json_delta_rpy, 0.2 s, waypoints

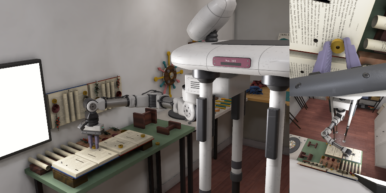R 741 205 85, 0 1 -100, 92 40 0, 23. Base. Camera -456 1153 723, 64 -73 -25, -76 -65 -5

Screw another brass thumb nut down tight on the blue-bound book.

{"arm": {"position": {"x": 0.0, "y": -1.1, "z": 0.0}, "rotation": {"roll": -0.1, "pitch": 0.5, "yaw": -28.5}, "grip": 0.35}, "base": {"forward": -0.2, "left": -0.1, "turn_left": 0.0}}
